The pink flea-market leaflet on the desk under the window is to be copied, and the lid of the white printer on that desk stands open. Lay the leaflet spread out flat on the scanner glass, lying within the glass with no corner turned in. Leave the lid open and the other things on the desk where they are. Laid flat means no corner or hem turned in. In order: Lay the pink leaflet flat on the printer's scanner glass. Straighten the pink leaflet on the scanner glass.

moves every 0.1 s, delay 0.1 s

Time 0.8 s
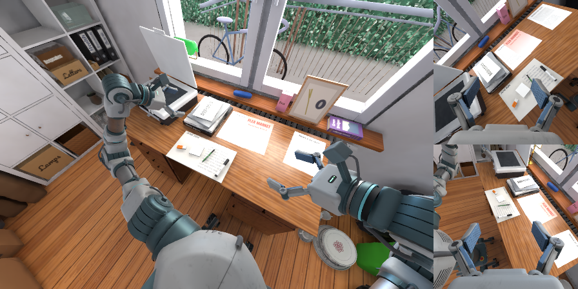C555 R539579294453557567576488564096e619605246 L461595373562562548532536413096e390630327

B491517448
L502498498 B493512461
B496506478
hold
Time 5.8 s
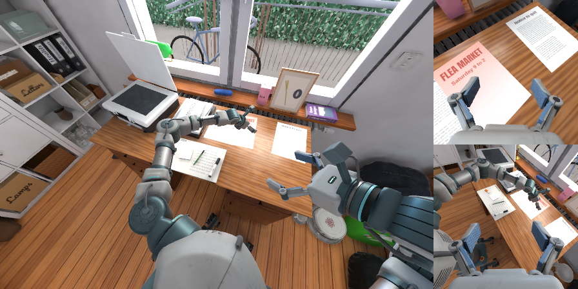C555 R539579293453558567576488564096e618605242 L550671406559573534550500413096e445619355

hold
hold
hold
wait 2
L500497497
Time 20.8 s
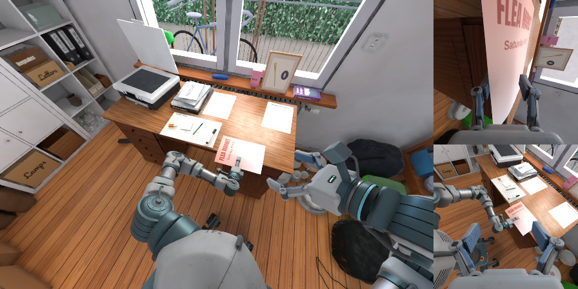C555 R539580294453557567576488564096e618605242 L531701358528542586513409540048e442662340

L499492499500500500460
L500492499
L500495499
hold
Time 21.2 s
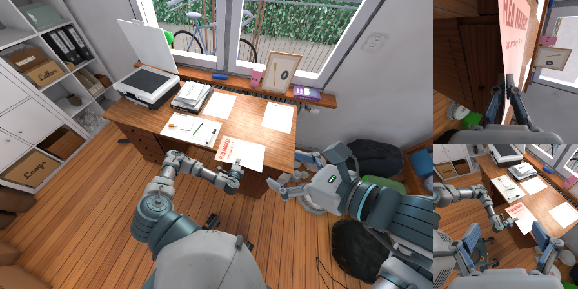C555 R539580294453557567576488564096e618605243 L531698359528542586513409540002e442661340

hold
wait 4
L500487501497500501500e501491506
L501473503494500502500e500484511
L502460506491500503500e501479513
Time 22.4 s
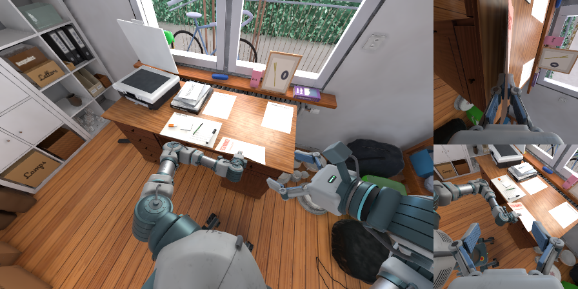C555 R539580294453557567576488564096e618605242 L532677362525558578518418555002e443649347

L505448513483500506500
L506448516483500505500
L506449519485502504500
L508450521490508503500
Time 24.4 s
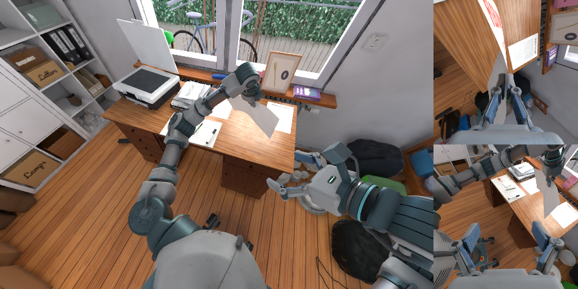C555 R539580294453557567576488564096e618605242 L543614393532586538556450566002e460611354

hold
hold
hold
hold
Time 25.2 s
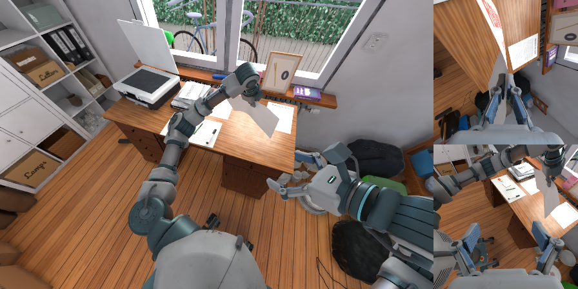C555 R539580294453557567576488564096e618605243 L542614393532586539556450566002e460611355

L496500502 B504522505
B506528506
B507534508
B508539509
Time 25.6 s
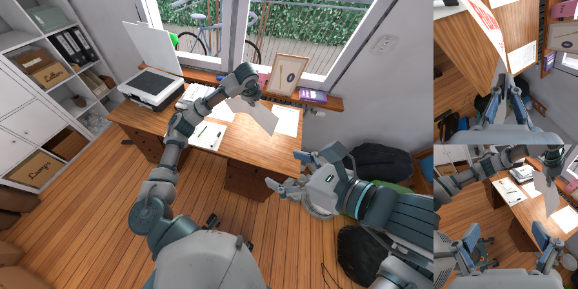C555 R538580295453557567576488564096e617605243 L541614394532586539556450566002e460611355

B509544510
B510549511
B510553512
B511557513
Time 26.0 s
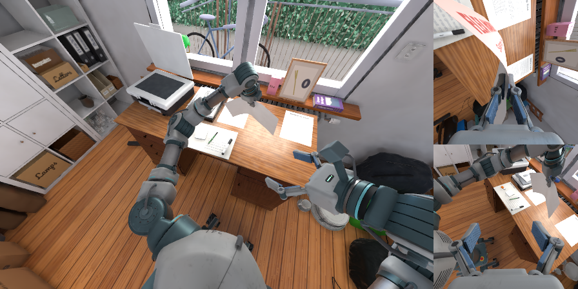C555 R538580294453557567576488564096e618605241 L542614394532586539556450566002e461611354

B512561514
B513564515
B513566515
B513568515
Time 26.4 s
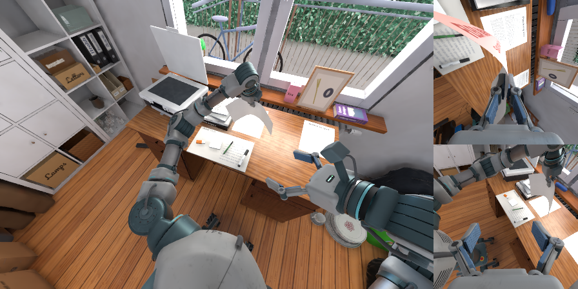C555 R539580294453557567576488564096e619605240 L542614393532586539556450566002e462611353

B513570516
B514571516
B514571516
B514571516
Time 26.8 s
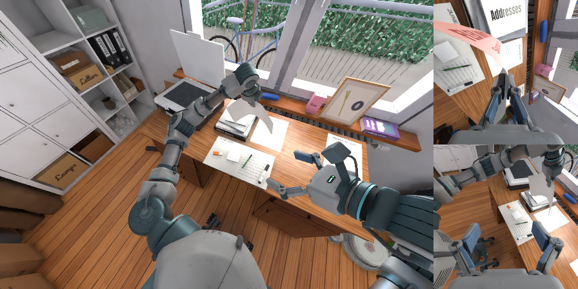C555 R539580294453557567576488564096e620605239 L542614393532586539556450566002e463611352

B513569516
B513568516
B513566515
B513564514
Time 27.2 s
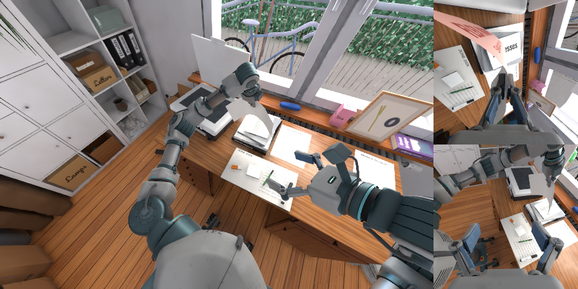C555 R539580293453557567576488564096e621605239 L543614393532586538556450566002e464611352

B512560514
B511557513
B510553512
B510548511
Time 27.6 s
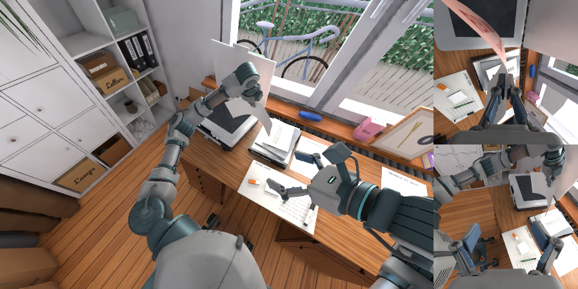C555 R539580293453558567576488564096e621605239 L543614392533586538556450566002e464611352

B509543510
B507538509
B506532508
B506526506
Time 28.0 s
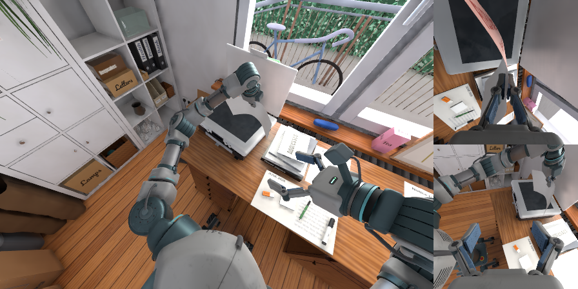C556 R540580293453558567576488564096e621605239 L543614392533586538556450566002e463611352

B505521505
B503515503
B501508502
hold
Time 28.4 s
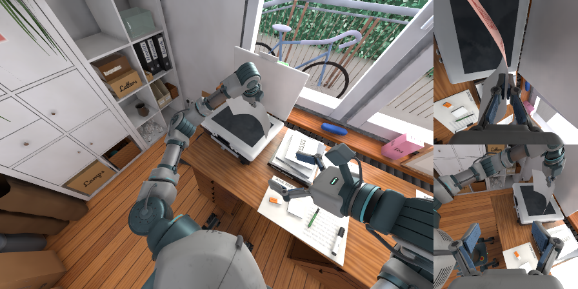C556 R540580293453558567576488564096e620605240 L544614392533586538556450566002e463611353

hold
hold
hold
hold
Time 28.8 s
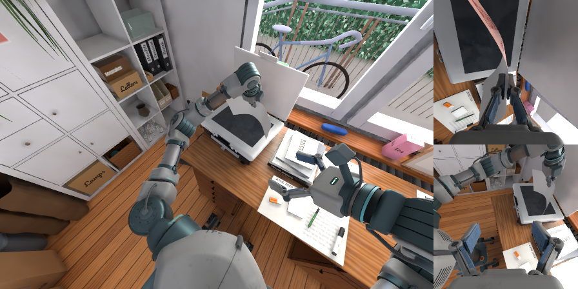C555 R540580293453557567576488564096e619605241 L543614392532586539556450566002e461611354

hold
hold
hold
hold
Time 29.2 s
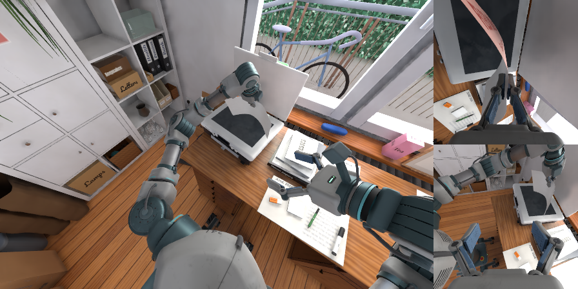C555 R539580294453558567576488564096e618605242 L543614393532586538556450566002e461611354

hold
hold
hold
hold
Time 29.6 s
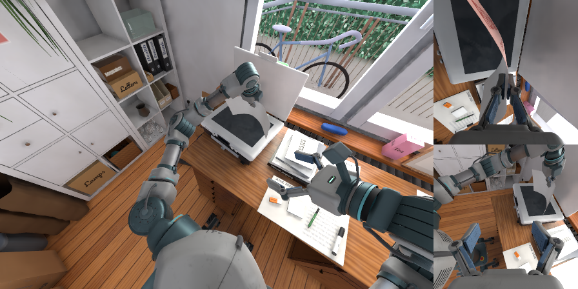C555 R539580294453557567576488564096e618605242 L543614393532586538556450566002e460611354

hold
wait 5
L502499508503500497500
L504500520506501494500
L506501531510501492500
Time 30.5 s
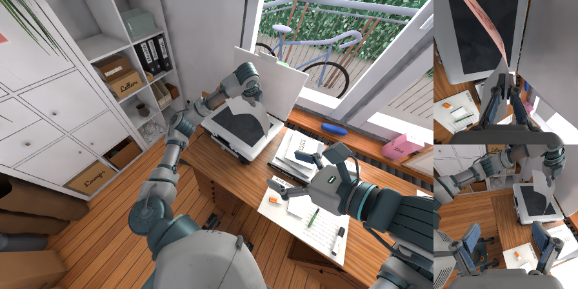C555 R539580294453557567576488564096e618605242 L543614394534585540555448565002e460612355

L508502539513501489500
L509502544514501487500
L509501545515502487500
L508501542515502488500
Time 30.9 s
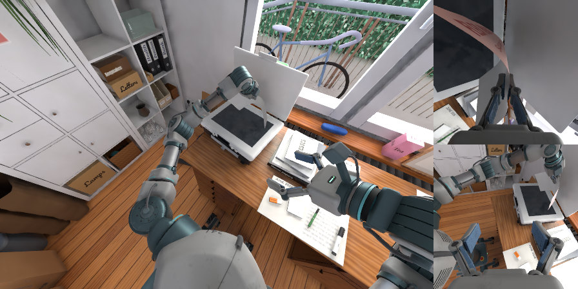C555 R539580294453557567576488564096e618605242 L547616411546572551547431554002e458616355

L507501538514501489500
L505500529510500491500
L503500517507500493500
L496504501
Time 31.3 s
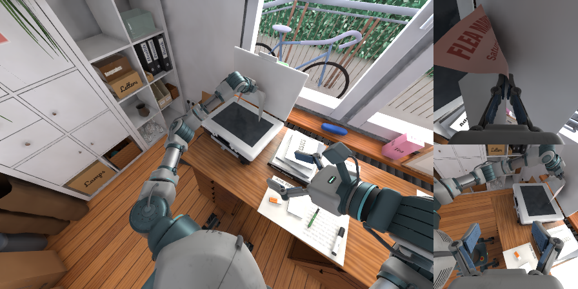C555 R539580293453558567576488564096e618605242 L550617428557554561537416540002e458621354

L488509487502500499500
L481513479
L479516476
L478517475500501500500
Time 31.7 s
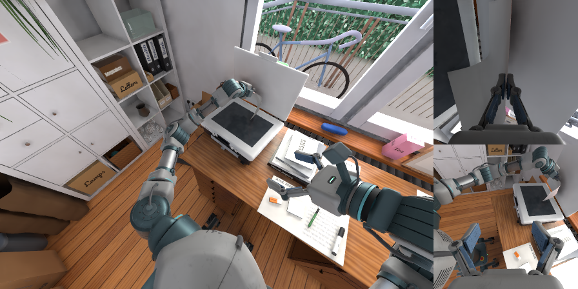C555 R539580293453557567576488564096e618605242 L546622425559550564534413536002e450627354

L478517475
L478517475500501499500e467509493
L479518475501500499500
L480520476
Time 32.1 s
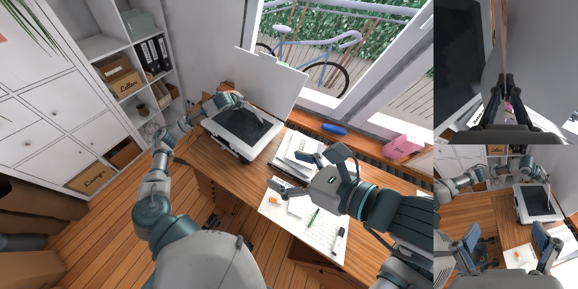C555 R539580294453557567576488564096e618605242 L536630414560549563533413536002e435633351

L482522477
L483525479501501499500
L484527481
L485528482501500499500
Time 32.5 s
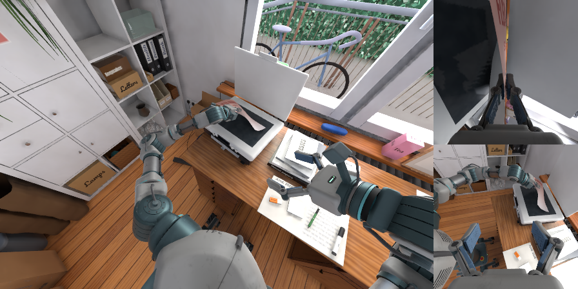C555 R539580294453557567576488564096e618605242 L528640405560547564532412534002e421637347

L486530484
L489531487501500499500
L491531489501500499500
L493527492
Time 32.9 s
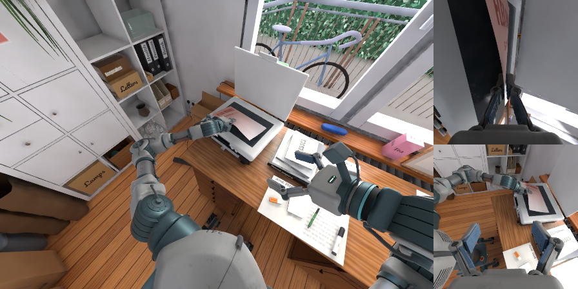C555 R540580294453557567576488564096e619605242 L522654399561545565531411533002e412640341

L496521494501500499500
L499510496
L500502498
hold
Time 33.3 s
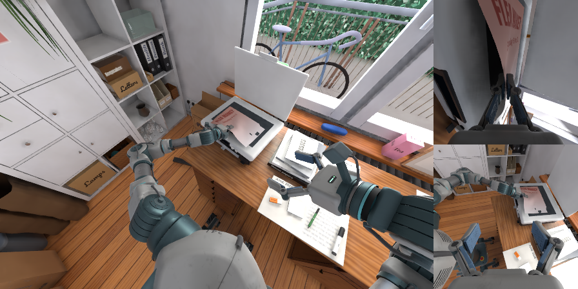C555 R540580294453558567576488564096e619605242 L519664396562544565530410532002e409643338

hold
L505498504
L510498509
L512498511
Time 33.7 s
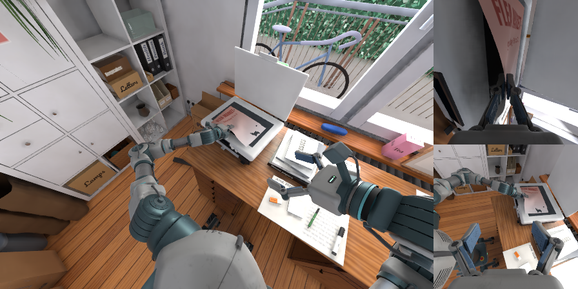C555 R540580294453558567576488564096e619605242 L521664398562544565530410532002e410644339

L512497511
L512497510
L510498508501500500518
L505496505
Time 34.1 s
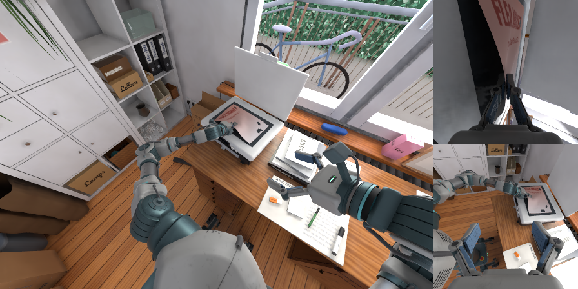C555 R540580294453558567576488564096e619605242 L526664403562544565530410532002e416646341

L501495501500500500522
L500495499
L500496498
hold
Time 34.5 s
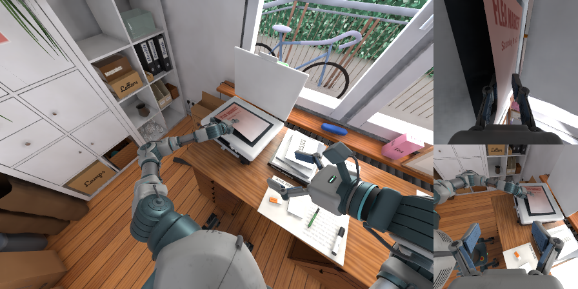C555 R540580294453557567576488564096e619605242 L527663404562544565530410532025e418646342

hold
hold
hold
hold
L494498491
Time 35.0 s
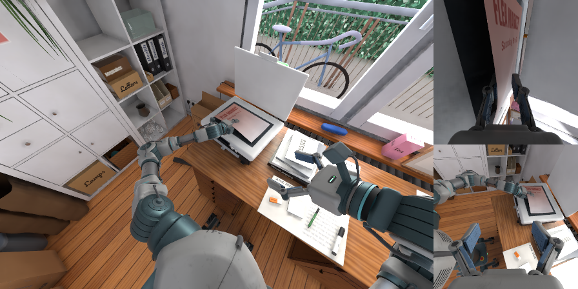C555 R540580294453558567576488564096e619605242 L527663404562544565530410532025e418646342

L487498484
L483497481
L483495480500500500510
L483490479
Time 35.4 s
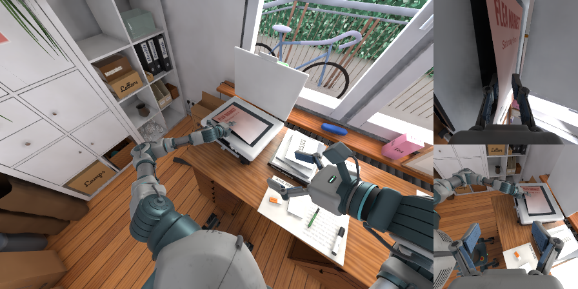C555 R540580294453557567576488564096e619605242 L521662398562544565530410532025e412644340

L482484478500500500525
L479475475
L477468473500500501527
L478466473
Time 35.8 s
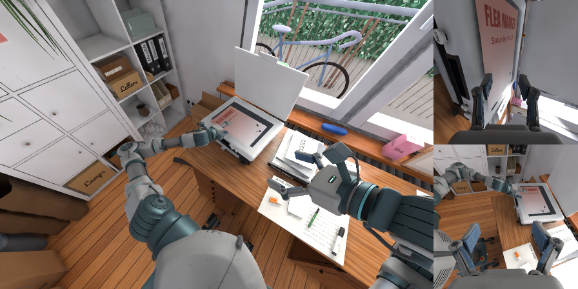C555 R540580294453557567576488564096e619605242 L512654388562544566530410532055e402637336

L480468475500501500516
L484475481
L489482487500500500500
L495490493
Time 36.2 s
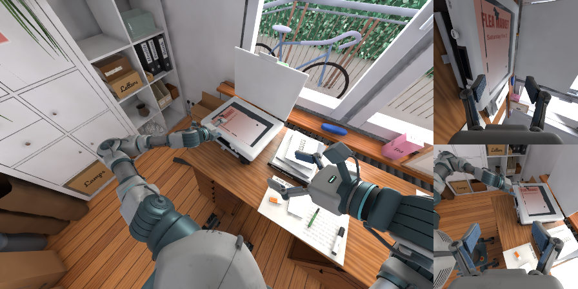C555 R540580294453557567576488564096e619605242 L504643380562544565530410532077e392624332

L499496497
hold
hold
L503499502501502503500
L506499505503505506503
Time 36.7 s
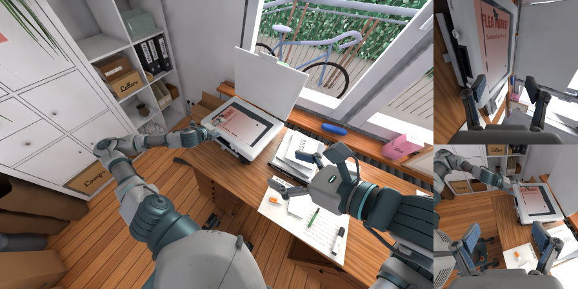C555 R540580294453558567576488564096e619605242 L503641379562544565530410532077e391621331

L509500509505508509500
L512500512506510511504
L514500513506511512500
L514501513506511513500
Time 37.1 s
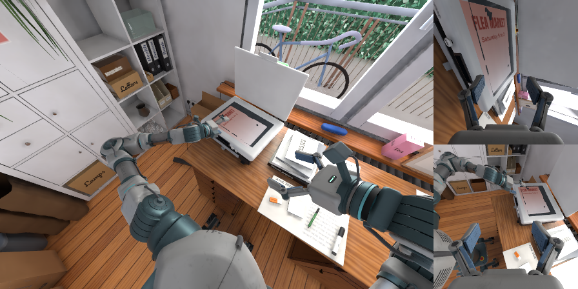C555 R540580294453558567576488564096e619605242 L507642383563548561545413522081e395625334

L514501514507512513500
L513501514507512513504
L513500513507511513500
L514500513507511513500
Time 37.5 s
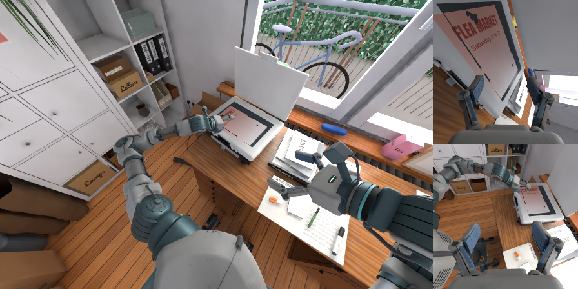C555 R540580294453558567576488564096e619605242 L513643390563555555563423504085e403629339

L514500514507512513500
L514501514507512513503
L513501514507511513500
L513500513507511513500
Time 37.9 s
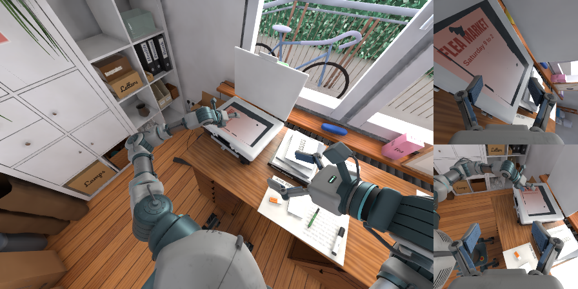C555 R540580294453558567576488564096e619605242 L519645396561562549577438485088e413631345

L514500513507511513500
L514500514507511513503
L514501514507511513500
L513501514507512513500
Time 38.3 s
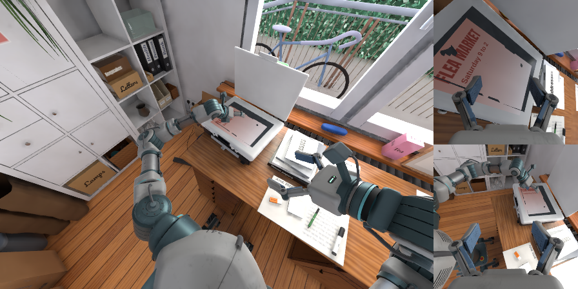C555 R540580294453558567576488564096e619605242 L525646403556570545583456465091e424630349

L513501514507512514500
L513501513507511513504
L513501513507511513500
L513503513507511513500
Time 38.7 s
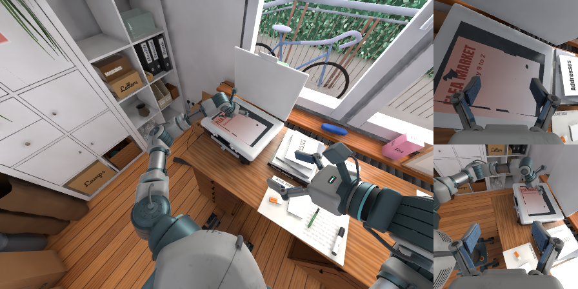C555 R540580294453558567576488564096e619605242 L531647410549576543582478447095e435628352

L513505513506511512500
L513509513506509511500
L517520517504505507500
L520530520
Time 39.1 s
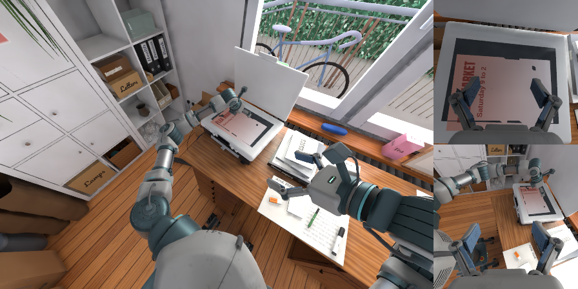C555 R539580294453558567576488564096e618605242 L537651416541581542574498433095e447625354

L516531516
L509524510
L504517504
L501515500
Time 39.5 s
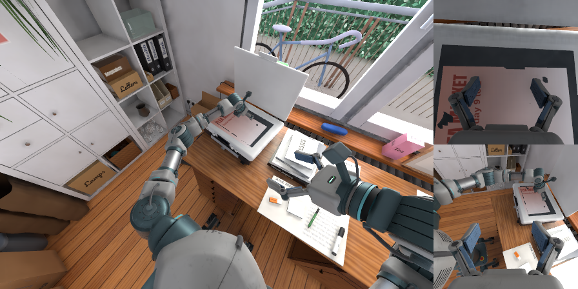C555 R539580294453558567576488564096e618605242 L543663423540582542573500431095e457629353

L500514499
L500512499
L500506498
hold
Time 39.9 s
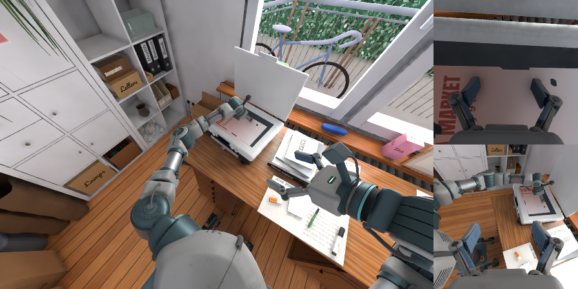C555 R539580294453557567576488564096e618605242 L544669424540581543573501431096e458632353

hold
hold
L505503502
L509503506499501500500
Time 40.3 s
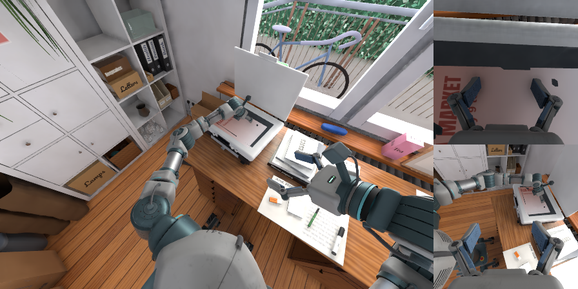C555 R539580294453557567576488564096e618605243 L544669425540581544573501431096e458632353

L512503508500501500500
L512503508501501500500
L512502508e524493498
L510502507500500501500e523491497
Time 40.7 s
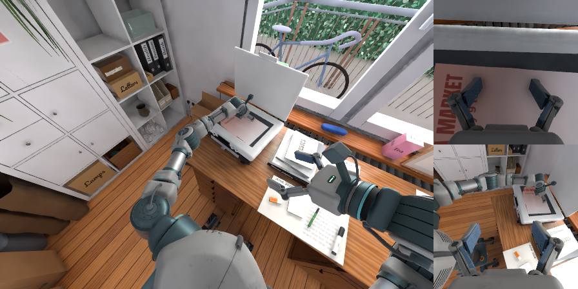C555 R539580294453557567576488564096e619605243 L548670428541581543571501430095e465630353

L506502504e516495496
L502502501500500500500
hold
hold
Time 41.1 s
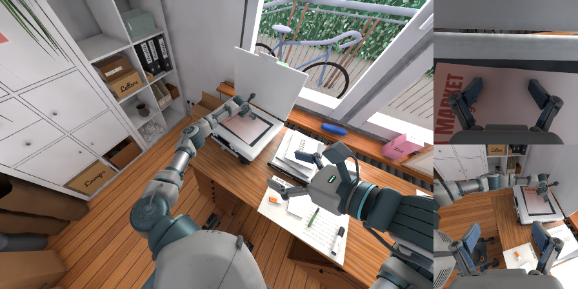C555 R539580294453557567576488564096e618605243 L551670430540581542571502429094e470628352

L499502501500497500500
L499502503500495500500
L498502503500494500500
L498502503500494500500
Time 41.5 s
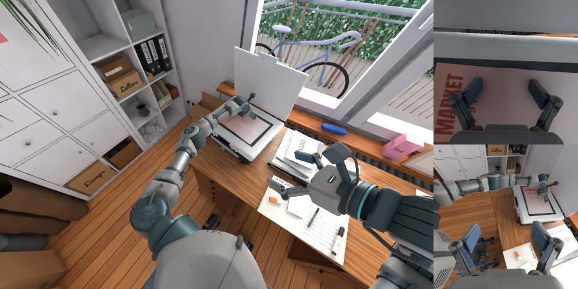C555 R539580294453557567576488564096e618605243 L551670431539581544573501432094e471627352

hold
hold
hold
L499490499
